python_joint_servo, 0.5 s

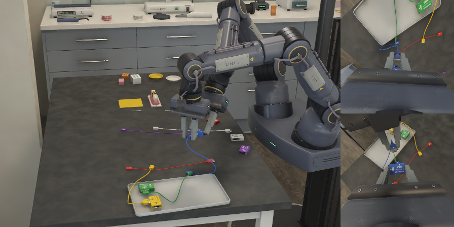R joints -31 46 16 86 -57 30 44, 535 173 956, 52 40 -75, 59 -81 -3, 44. L joints -6 43 -5 56 -14 84 51, 592 224 967, -3 -5 -100, 72 -70 2, 18. Torso joints 438. Camera 1091 1427 1616, -31 -86 -41, -94 34 1
right.servo_j([-0.535, 0.811, 0.285, 1.501, -0.999, 0.530, 0.764])
right.gripper.move(0.044)
left.servo_j([-0.113, 0.743, -0.084, 0.982, -0.241, 1.464, 0.887])
left.gripper.move(0.018)
torso.move(0.438)

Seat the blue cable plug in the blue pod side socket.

right.servo_j([-0.502, 0.871, 0.349, 1.422, -1.023, 0.532, 0.678])
right.gripper.move(0.034)
left.servo_j([-0.114, 0.737, -0.083, 0.999, -0.241, 1.456, 0.888])
left.gripper.move(0.000)
